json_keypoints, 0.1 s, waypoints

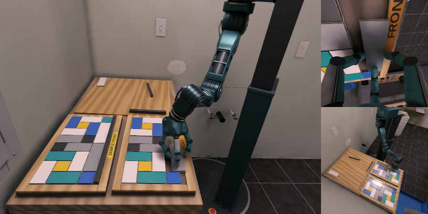R 65 511 47, -26 16 -95, -97 -6 25, 44, tips 0 -35 152, 32 18 152, -17 10 148. Base. Camera -156 1027 565, 45 -75 -49, -84 -54 6
{"arm": {"points": [96.3, 491.9, 161.1, 96.0, 512.8, 38.6, 34.0, 508.7, 54.9], "thumb": [0.0, -35.4, 152.4], "index": [31.7, 18.3, 152.1], "middle": [-16.7, 9.6, 148.0]}, "base": [0.0, 0.0, 0.000]}

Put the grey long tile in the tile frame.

{"arm": {"points": [96.0, 490.8, 161.7, 100.8, 512.7, 38.2, 29.9, 507.2, 56.3], "thumb": [0.0, -40.4, 152.4], "index": [35.7, 20.3, 152.1], "middle": [-24.7, 13.6, 149.0]}, "base": [-0.1, 0.0, 0.000]}
